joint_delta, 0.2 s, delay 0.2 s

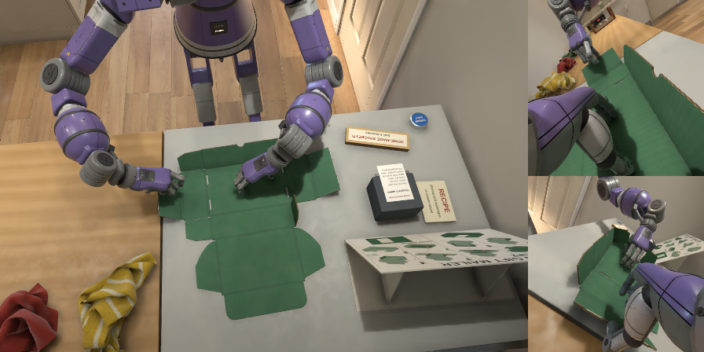R joints 55 54 -38 89 101 -72 -73, 452 -235 45, 1 11 -99, 7 99 11, 30, tips 16 16 107, 16 78 108, 6 44 74, -10 40 66. L joints 55 20 -37 91 62 -79 -50, 464 22 16, 1 -1 -100, -7 100 -1, 75, tips 16 0 124, 21 -90 125, 5 -89 124, -12 -92 122. Torso joints 445. Base. Camera 963 -50 1030, -45 9 -89, 21 98 -1

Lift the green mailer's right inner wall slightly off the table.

R520489495535486497554497t500502498i500500500m501500500r500500500 L493497495479494512486498t499496501i500499500m499499501r500500500 T499 B500500500
